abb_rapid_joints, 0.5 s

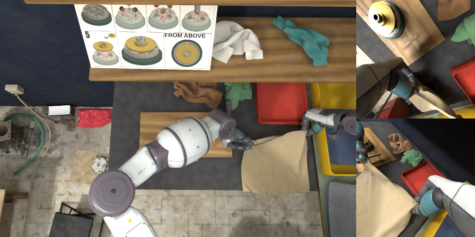R joints 105 39 -85 85 87 -68 11, 791 -126 122, -34 -6 -94, 75 58 -31, 0, tips 16 50 153, 28 62 155, 6 63 155. L joints 125 50 -118 100 125 -56 132, 690 118 129, -1 -91 -41, 25 -40 88, 0, tips 19 -53 153, 30 -65 155, 6 -64 154. Torso joints 452. Base. Camera 458 383 1209, 25 5 -97, 19 -98 0
T_ROB_R: MoveAbsJ [105.4,39.1,-84.6,84.6,87.1,-68.0,10.8], vmax, fine, tool0;
T_ROB_R: g_MoveTo 0.0;
T_ROB_R: Set_thumb [16.5,49.8,153.5];
T_ROB_R: Set_index [28.2,62.0,154.6];
T_ROB_R: Set_middle [5.8,62.8,155.3];
T_ROB_L: MoveAbsJ [125.1,49.6,-118.1,100.0,124.6,-55.8,132.0], vmax, fine, tool0;
T_ROB_L: g_MoveTo 0.0;
T_ROB_L: Set_thumb [19.2,-52.7,152.6];
T_ROB_L: Set_index [29.5,-65.3,155.4];
T_ROB_L: Set_middle [5.6,-64.2,154.3];
Set_torso [451.8];
Set_base [0.0,0.0,0.0];

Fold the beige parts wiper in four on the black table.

T_ROB_R: MoveAbsJ [105.6,41.4,-84.3,88.8,86.7,-68.7,12.8], vmax, fine, tool0;
T_ROB_R: Set_thumb [23.5,74.1,144.6];
T_ROB_R: Set_index [28.5,45.8,148.2];
T_ROB_R: Set_middle [6.6,53.9,150.6];
T_ROB_L: MoveAbsJ [125.3,50.1,-118.3,101.7,123.8,-55.1,133.2], vmax, fine, tool0;
T_ROB_L: Set_thumb [22.1,-61.8,149.7];
T_ROB_L: Set_index [29.0,-56.7,152.4];
T_ROB_L: Set_middle [6.0,-61.2,152.6];
Set_base [0.1,-0.1,0.0];
